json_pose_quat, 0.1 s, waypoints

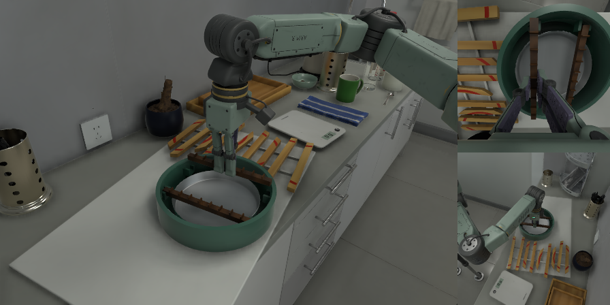R 654 43 90, 0 1 -100, -2 100 1, 11. Base. Camera 402 524 467, 39 -74 -54, -88 -48 2
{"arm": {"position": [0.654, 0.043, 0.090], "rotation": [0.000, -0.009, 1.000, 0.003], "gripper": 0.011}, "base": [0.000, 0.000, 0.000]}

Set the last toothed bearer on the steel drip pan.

{"arm": {"position": [0.654, 0.043, 0.075], "gripper": 0.007}}
